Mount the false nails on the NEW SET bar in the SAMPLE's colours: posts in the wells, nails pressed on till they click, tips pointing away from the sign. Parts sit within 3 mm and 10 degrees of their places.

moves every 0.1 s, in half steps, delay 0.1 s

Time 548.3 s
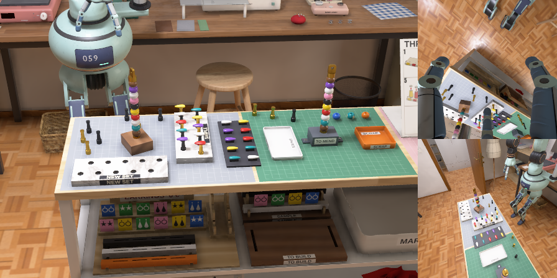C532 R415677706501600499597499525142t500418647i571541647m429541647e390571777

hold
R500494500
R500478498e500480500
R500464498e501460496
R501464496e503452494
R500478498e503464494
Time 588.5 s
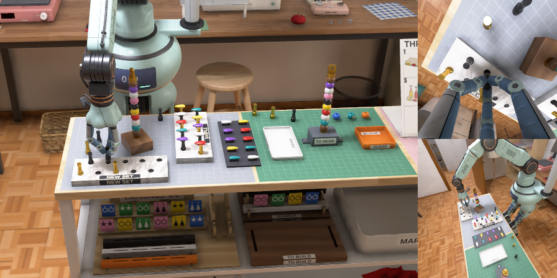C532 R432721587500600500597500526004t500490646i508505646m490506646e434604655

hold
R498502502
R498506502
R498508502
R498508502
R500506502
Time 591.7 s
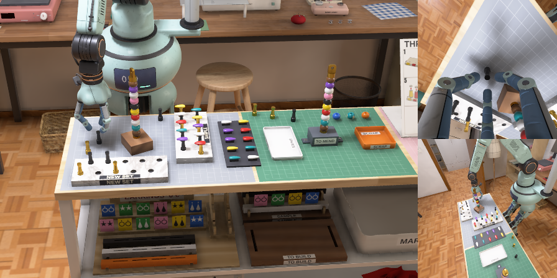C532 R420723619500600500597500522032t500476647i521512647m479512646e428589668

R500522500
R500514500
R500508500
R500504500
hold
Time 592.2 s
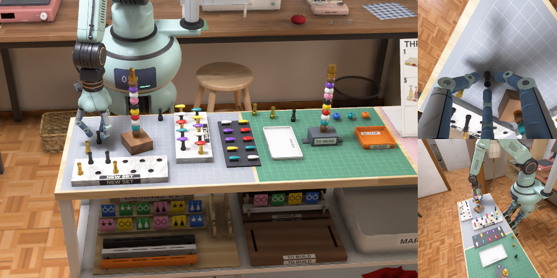C532 R420727619500600500597500523032t500476647i521512647m479512646e427591666

hold
R500504500t500505500i496498500m503498500
R502508500
R502508500t500505500i496498500m504498500
R500502500t500505500i496497500m504498500
Rt500505500i496497500m504498500
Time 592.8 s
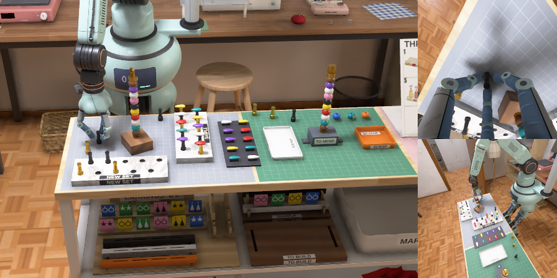C532 R420728619500600500597500523023t500481647i517510647m482510646e427592665

Rt500505500i496497500m504498500
Rt500505500i495498500m504497500
Rt500505500i495498500m504497500
Rt500505500i495498500m504497500
Rt500505500i495497500m504498500
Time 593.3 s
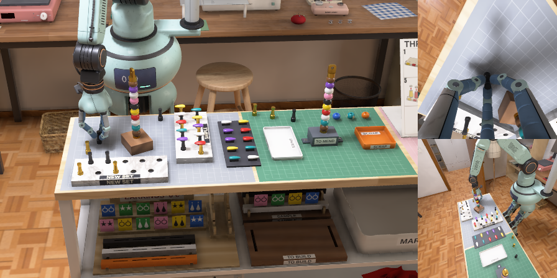C532 R420728619500600500597500522009t500489647i511507647m488507647e427592665

Rt500500499i499499500m504498500
Rt500506497i492495495m507496496
R500498500t500512493i485491489m514492490
R500482498t500514492i482490487m516491488
R500462498t500511494i486492491m513493492
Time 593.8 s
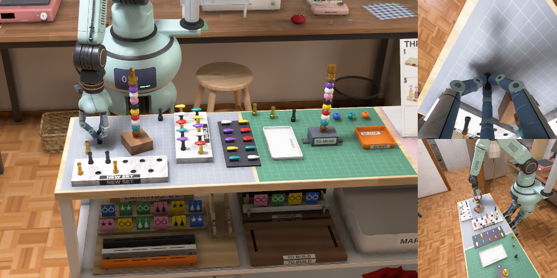C532 R420727619500600500597500522004t500491646i509505646m490505646e428591666

R502440490
R502424478500498500500
R505428458
R509446440502496500500t500511494i486491490m514492491
R512468420t500512494i485490490m515491491
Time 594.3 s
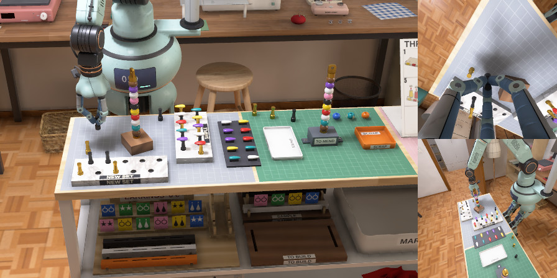C532 R421710612500600500597500524004t500491646i508505646m490506646e429585671

R514484406500496500500
R516494400
R516502400498496500500
R514510406498496500500t500513492i483489488m517491489
R512516418498496500500t500515491i481488486m518490487
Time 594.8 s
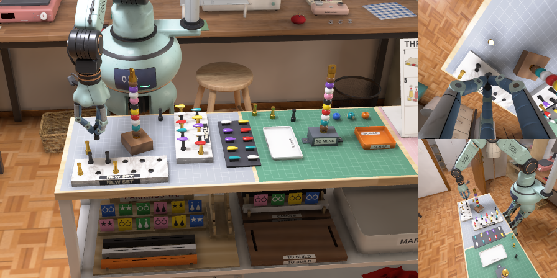C532 R425707587500600501596500528004t500491646i509505646m490505646e431600658

R507526440
R505534460
R502538480t500512493i484490489m515491490
R500538494t500510495i486491492m512493493
R500532500
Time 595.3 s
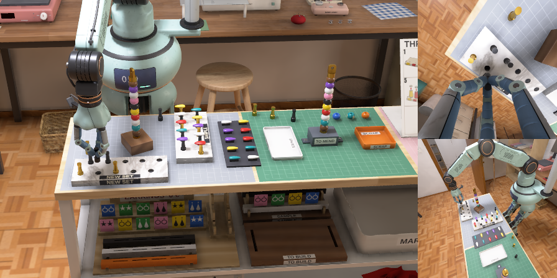C532 R427715574500600500596500529004t500492646i509505646m491505646e431613651

R500524502i486491491
R500516500
R500510500
hold
hold
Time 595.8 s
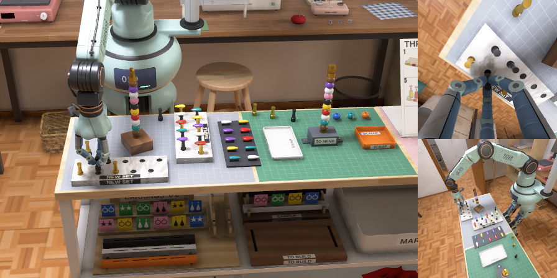C532 R427720574500600500596500529004t500491646i509505647m490505646e431615650

R500500500
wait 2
R498504502
R498508504
R498508502
R498506500
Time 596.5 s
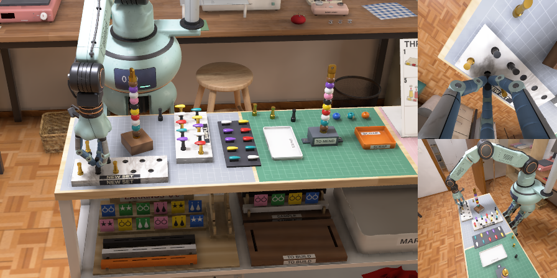C532 R427722575500600500596500529004t500491646i509505647m490505646e431615650

R500508500
R500510500
R500512500
R500512500
R500508500
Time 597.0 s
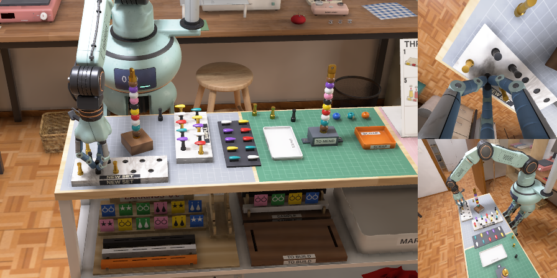C532 R427724575500600500596500529004t500491646i509505647m490505646e431617649

hold
hold
Rt500507496i490494494m509495495
R500498500t500502499i497498499m503498499
Rt500499500i501501500m499501500
R500496500t500497500i503502500m497502500
